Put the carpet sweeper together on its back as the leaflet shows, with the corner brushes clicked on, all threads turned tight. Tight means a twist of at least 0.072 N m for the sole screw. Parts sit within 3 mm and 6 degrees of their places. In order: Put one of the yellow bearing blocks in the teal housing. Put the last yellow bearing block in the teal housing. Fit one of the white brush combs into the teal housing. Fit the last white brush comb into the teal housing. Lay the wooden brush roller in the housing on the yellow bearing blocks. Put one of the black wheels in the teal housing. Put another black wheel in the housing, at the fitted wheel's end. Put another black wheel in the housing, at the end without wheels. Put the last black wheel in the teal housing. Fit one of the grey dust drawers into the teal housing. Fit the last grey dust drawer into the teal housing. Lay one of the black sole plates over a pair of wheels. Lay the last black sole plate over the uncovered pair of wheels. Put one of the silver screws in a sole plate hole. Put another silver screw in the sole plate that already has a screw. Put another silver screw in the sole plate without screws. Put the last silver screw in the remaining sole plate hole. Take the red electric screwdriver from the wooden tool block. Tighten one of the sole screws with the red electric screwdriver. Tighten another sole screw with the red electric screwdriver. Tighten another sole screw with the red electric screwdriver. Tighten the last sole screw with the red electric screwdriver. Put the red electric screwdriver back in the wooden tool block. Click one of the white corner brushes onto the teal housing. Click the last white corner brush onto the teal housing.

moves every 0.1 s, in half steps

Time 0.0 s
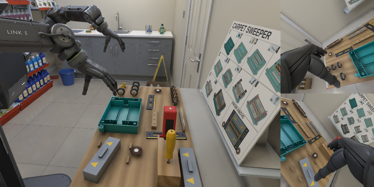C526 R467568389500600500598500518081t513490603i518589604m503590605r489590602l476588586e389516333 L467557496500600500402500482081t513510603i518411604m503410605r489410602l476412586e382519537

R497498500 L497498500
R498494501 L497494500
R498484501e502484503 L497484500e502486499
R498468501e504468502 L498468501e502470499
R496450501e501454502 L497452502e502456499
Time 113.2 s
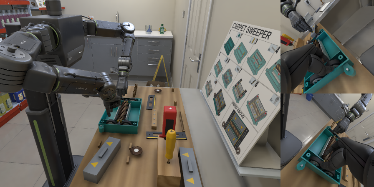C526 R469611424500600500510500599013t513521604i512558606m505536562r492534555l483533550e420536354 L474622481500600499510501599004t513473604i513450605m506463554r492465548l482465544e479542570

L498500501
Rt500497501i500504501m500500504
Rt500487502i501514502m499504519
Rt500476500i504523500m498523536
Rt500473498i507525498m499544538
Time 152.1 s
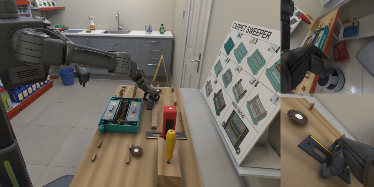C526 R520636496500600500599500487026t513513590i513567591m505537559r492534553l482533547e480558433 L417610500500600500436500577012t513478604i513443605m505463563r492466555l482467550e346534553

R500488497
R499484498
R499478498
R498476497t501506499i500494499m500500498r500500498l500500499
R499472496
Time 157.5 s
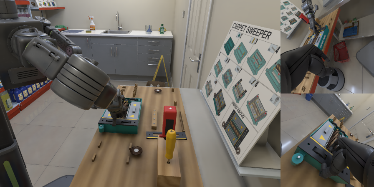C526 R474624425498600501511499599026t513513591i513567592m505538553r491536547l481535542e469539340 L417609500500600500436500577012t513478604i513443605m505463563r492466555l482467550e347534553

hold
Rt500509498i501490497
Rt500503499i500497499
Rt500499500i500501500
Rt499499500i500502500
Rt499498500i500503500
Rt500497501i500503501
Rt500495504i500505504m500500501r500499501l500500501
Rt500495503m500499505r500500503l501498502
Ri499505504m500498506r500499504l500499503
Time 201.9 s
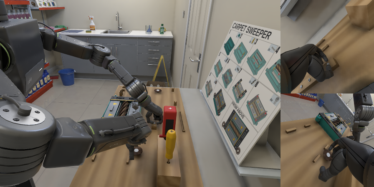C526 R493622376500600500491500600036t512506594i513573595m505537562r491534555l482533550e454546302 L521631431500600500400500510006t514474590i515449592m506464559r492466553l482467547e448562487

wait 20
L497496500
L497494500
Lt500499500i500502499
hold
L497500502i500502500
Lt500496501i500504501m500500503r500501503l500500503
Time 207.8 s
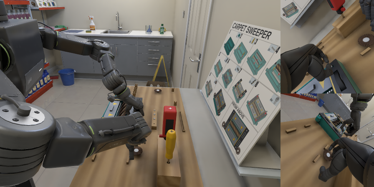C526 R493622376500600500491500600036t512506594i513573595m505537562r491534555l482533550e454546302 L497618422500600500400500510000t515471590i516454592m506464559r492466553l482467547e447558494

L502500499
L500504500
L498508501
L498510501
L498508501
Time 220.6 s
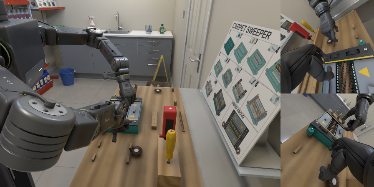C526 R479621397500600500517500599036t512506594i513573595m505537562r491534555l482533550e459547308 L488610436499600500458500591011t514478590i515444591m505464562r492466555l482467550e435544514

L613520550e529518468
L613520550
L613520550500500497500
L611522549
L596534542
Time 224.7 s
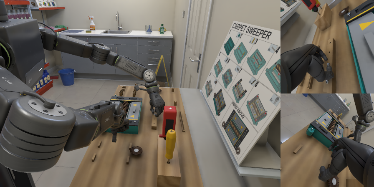C526 R479621397500600500517500599036t512506594i513573595m505537562r491534555l482533550e459547308 L522631450500600500459500591009t514476590i515445591m505464563r492466556l482467550e447561491

hold
hold
Li500505500
Li500505500
Lt500499500i500505500
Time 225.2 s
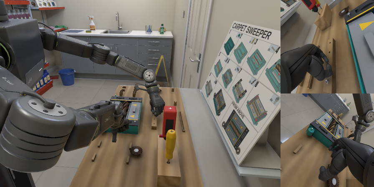C526 R479621397500600500517500599036t512506594i513573595m505537562r491534555l482533550e459547308 L522631450500600500459500591000t514471590i515453592m505464563r492466556l482467550e447561491

Lt500497500i500505500
Lt500496500i500503500
Lt501499499i501502499m500500499r500500499l500500499
Lm500500498r500500498l500500498
hold
Lt500499499m500500498r500500498l500500498
L497498500
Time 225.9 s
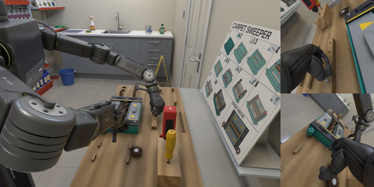C526 R479621397500600500517500599036t512506594i513573595m505537562r491534555l482533550e459547308 L522631450500600500459500591000t515471590i516454592m505464561r492466554l482467548e447561491

hold
hold
L497496500t500497499i500502499m500500499r500499499
L497492500
L496486501
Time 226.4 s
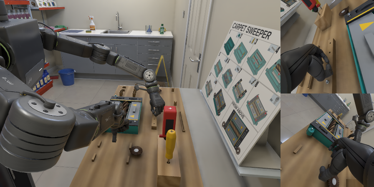C526 R479621397500600500517500599036t512506594i513573595m505537562r491534555l482533550e459547308 L522630450500600500459500591000t514471590i516454592m505464559r492466552l482467547e447561491

L496482501
L497480502
L497476502
L493460507
L486444518
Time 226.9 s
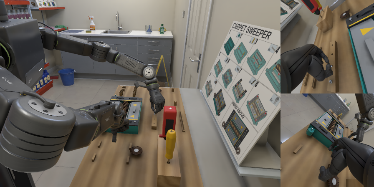C526 R479621397500600500517500599036t512506594i513573595m505537562r491534555l482533550e459547308 L521626451500600500459500591000t514471590i516454592m505464559r492465552l482467547e447558494

L468434542
L453432565
L438442586e446460587
L432454595
L429476597
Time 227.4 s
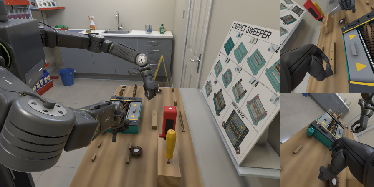C526 R479621397500600500517500599036t512506594i513573595m505537562r491534555l482533550e459547308 L512612465501600500459500591000t514471590i516454592m505464559r492465552l482467547e437550511

L433498592
L448524569
L467540543
L484534519
hold
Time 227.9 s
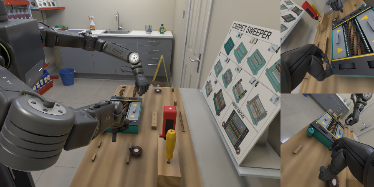C526 R479621397500600500517500599036t512506594i513573595m505537562r491534555l482533550e459547308 L502617479500600500459500591000t514471590i516454592m505464559r492465552l482467547e427551520

hold
hold
hold
L496498498
L497500495
L497504495
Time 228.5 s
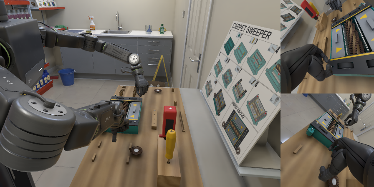C526 R479621397500600500517500599036t512506594i513573595m505537562r491534555l482533550e459547308 L502617478500600500459500591000t514471590i516454592m505464559r492465552l482467547e427552520

L497508495
L496510498
L497510500
hold
L497504500
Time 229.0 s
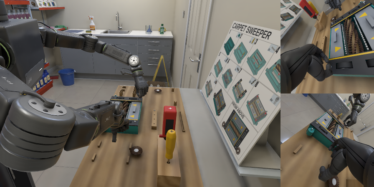C526 R479621397500600500517500599036t512506594i513573595m505537562r491534555l482533550e459547308 L502620478500600500459500591000t514471590i516454592m505464559r492465552l482467547e427553519

hold
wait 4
L499500498
L499502498
L499504498
L497504500
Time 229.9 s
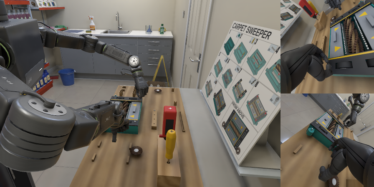C526 R479621397500600500517500599036t512506594i513573595m505537562r491534555l482533550e459547308 L502620478500600500459500591000t514471590i516454592m505464559r492465552l482467547e427553519

L497504500
hold
hold
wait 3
L499498498
hold
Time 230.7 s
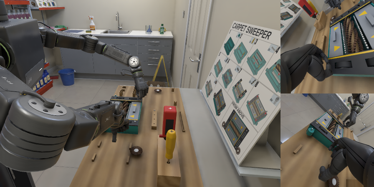C526 R479621397500600500517500599036t512506594i513573595m505537562r491534555l482533550e459547308 L502621478500600500459500591000t514471590i516454592m505464559r492465552l482467547e427553519

hold
Lt501499500i500501500
Lt500501500i500501500
Li500499500
Lt500502500i500498500
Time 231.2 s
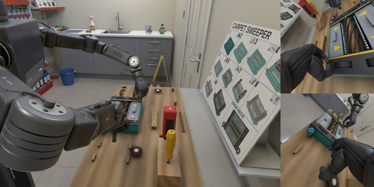C526 R479621397500600500517500599036t512506594i513573595m505537562r491534555l482533550e459547308 L502621478500600500459500591000t515472590i516454592m505464559r492465552l482467547e427553519

Lt500503500i500495500
Lt500506500i499491500m500500502r500500501l500500501
Lt500504500r500500502
Lt500502500m500500503r500501502
Lr500500502l501500501
Lr500500501l501500501
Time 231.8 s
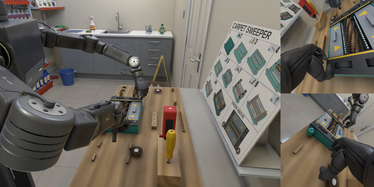C526 R479621397500600500517500599036t512506594i513573595m505537562r491534555l482533550e459547308 L502621478500600500459500591010t515477590i515445592m505464562r492466554l482467549e427553519

L499486498r500500501l500500501
L499464498l500500501e499480506
L511452487e513474498
L534454469
L561472444
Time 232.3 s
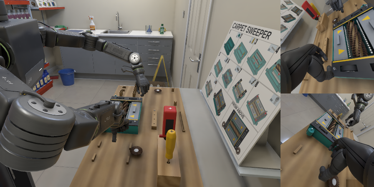C526 R479621397500600500517500599036t512506594i513573595m505537562r491534555l482533550e459547308 L504615476500600500459500591010t515477590i515445592m505464562r492466555l482467550e429550519

L583494427
L587518422
L577536428
L553544447
L526544472500498497500
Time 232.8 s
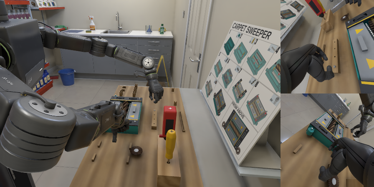C526 R479621397500600500517500599036t512506594i513573595m505537562r491534555l482533550e459547308 L521619461499600500459500591010t515477590i515445592m505464562r492466555l482467550e445555499

L507534490
hold
hold
hold
hold
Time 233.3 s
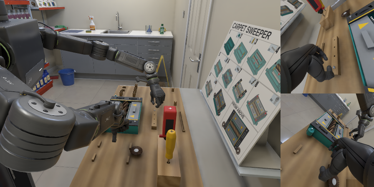C526 R479621397500600500517500599036t512506594i513573595m505537562r491534555l482533550e459547308 L523623460500600500458500591010t515477590i515445592m505464562r492466555l482467550e446558496

L496512501
L497524502
L497534502
L497534502
L497528500
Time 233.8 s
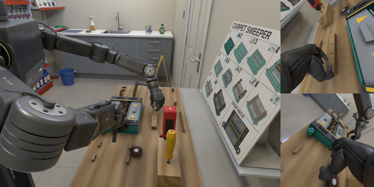C526 R479621397500600500517500599036t512506594i513573595m505537562r491534555l482533550e459547308 L523629460500600500458500591010t515477590i515445592m505464562r492466555l482467550e446561494

L497520500
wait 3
Li499500499
hold
L496500501
hold
hold
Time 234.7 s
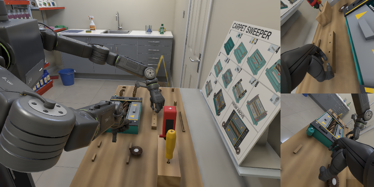C526 R479621397500600500517500599036t512506594i513573595m505537562r491534555l482533550e459547308 L523631460500600500458500591010t515477590i515445591m505464562r492466555l482467550e446562492

L496498501i500500501
hold
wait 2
Lt500495500i501505500
hold
Li500505500
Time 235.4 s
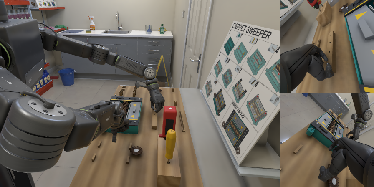C526 R479621397500600500517500599036t512506594i513573595m505537562r491534555l482533550e459547308 L523631460500600500458500591004t515473590i515449592m505464562r492466555l482467550e446562492

Li500505500
Lt500499500i500505500
Lt500499500i501505500
Lt500497500i501505500
Lt500500499i500501499
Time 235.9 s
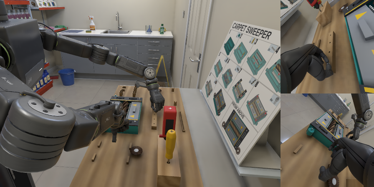C526 R479621397500600500517500599036t512506594i513573595m505537562r491534555l482533550e459547308 L523631460500600500458500591000t515471591i516454592m505464562r492466555l482467550e446562492

Lt500499499m500500499r500500499l500500499
Lm500500498r500500498l500500498
Lt500497499i500502499
Lm500500498r500500498
hold
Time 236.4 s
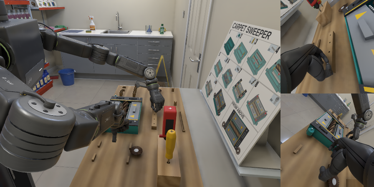C526 R479621397500600500517500599036t512506594i513573595m505537562r491534555l482533550e459547308 L523631460500600500458500591000t514471590i516454591m505464560r492466553l482467548e446562492

hold
L497496500
L497492500
L497488500
L496484501e505486504
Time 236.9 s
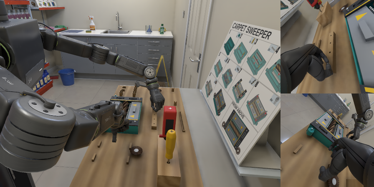C526 R479621397500600500517500599036t512506594i513573595m505537562r491534555l482533550e459547308 L523630460500600500458500591000t514471590i516454591m505464559r492466553l482467548e446562493

L496480501
L494474502
L485458503
L473442510
L445436522
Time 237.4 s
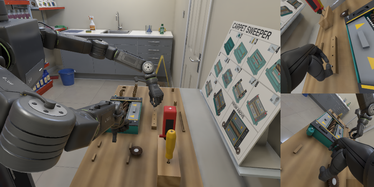C526 R479621397500600500517500599036t512506594i513573595m505537562r491534555l482533550e459547308 L520622461500600500458500591000t514471590i516454591m505464559r492466553l482467548e444557499

L413442532
L388454540e415460604
L376464543e411464595
L373474546e402468584
L373478546
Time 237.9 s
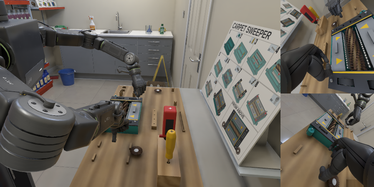C526 R479621397500600500517500599036t512506594i513573595m505537562r491534555l482533550e459547308 L496613471501600500458500591000t514471590i516454591m505464559r492466553l482467548e426548521

L373480546
L373482546
L375494545500502503500
L382510542
L412534531
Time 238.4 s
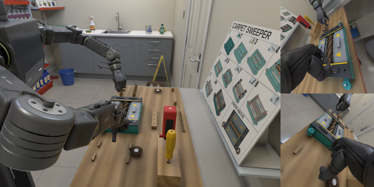C526 R479621397500600500517500599036t512506594i513573595m505537562r491534555l482533550e459547308 L469612481501600500458500591000t514471590i516454591m505464559r492466553l482467548e401543533

L445546519
L474538508
L491520501
hold
hold
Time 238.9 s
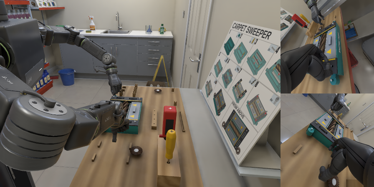C526 R479621397500600500517500599036t512506594i513573595m505537562r491534555l482533550e459547309 L465618482500600500459500591000t514471590i516454591m505464559r492466553l482467548e396544534

hold
L497498500
hold
hold
L500498497
hold
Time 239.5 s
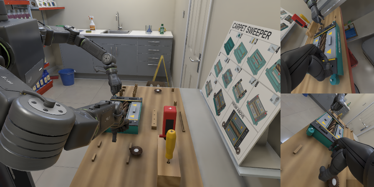C526 R479621397500600500517500599036t512506594i513573595m505537562r491534555l482533550e459547309 L465618482500600500459500591000t514471590i516454591m505464559r492466553l482467548e396544534

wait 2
L497498500
L496500501
L496504501
L496508501
L497510500
